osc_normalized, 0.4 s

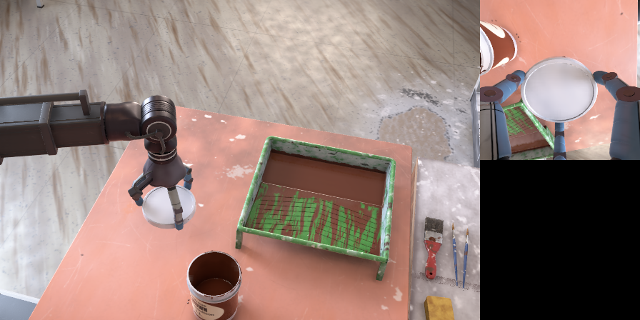R 603 230 895, 0 0 -100, -64 77 0, 114, tips 0 -67 147, 56 32 147, -56 31 147. Camera 953 -511 1831, -17 69 -70, 97 26 2

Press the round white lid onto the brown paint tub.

[0.230, -0.204, 0.000, 0.000, 0.000, 0.000, -0.40, 0.000, 0.000, 0.000, 0.000, 0.000, 0.000, 0.000, 0.000, 0.000]
